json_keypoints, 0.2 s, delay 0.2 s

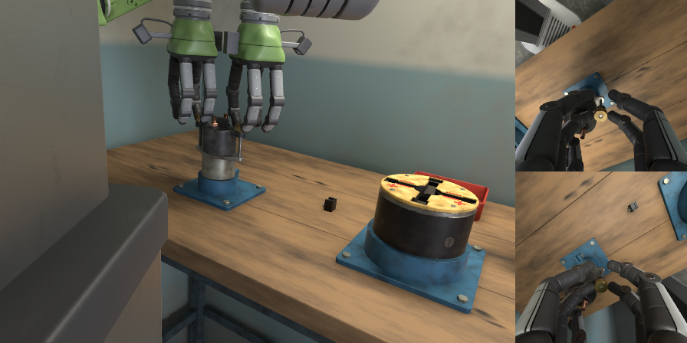R 447 -121 136, -1 0 -100, -87 -49 0, 17, tips 18 -17 146, 18 17 147, -18 17 147, -18 -19 147. L 471 -14 135, 0 0 -100, 87 50 0, 19, tips 18 17 146, 18 -17 146, -18 -18 146, -18 18 147. Camera -175 -173 274, 94 6 -34, 9 -99 7
{"right": {"points": [447.5, -121.3, 256.3, 462.9, -111.7, 136.2, 430.5, -130.1, 136.4], "thumb": [18.1, -16.7, 146.5], "index": [18.4, 16.6, 146.8], "middle": [-18.4, 17.5, 146.7], "ring": [-18.4, -18.6, 146.5]}, "left": {"points": [471.0, -14.3, 255.5, 487.9, -4.2, 135.5, 454.3, -23.4, 135.4], "thumb": [18.2, 17.2, 146.4], "index": [18.4, -17.4, 146.3], "middle": [-18.4, -18.1, 146.2], "ring": [-18.4, 17.7, 146.7]}}

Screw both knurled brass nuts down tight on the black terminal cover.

{"right": {"points": [441.8, -122.6, 256.2, 451.4, -120.3, 136.2, 431.9, -124.9, 136.2], "thumb": [18.1, -6.6, 142.3], "index": [18.4, 0.3, 140.6], "middle": [-18.4, 1.0, 140.0], "ring": [-18.4, -3.0, 140.7]}, "left": {"points": [476.2, -13.5, 255.0, 487.8, -10.2, 135.0, 464.7, -15.7, 135.0], "thumb": [18.2, 9.0, 143.4], "index": [18.4, -5.5, 142.3], "middle": [-18.4, -6.5, 142.6], "ring": [-18.4, 5.5, 142.0]}}
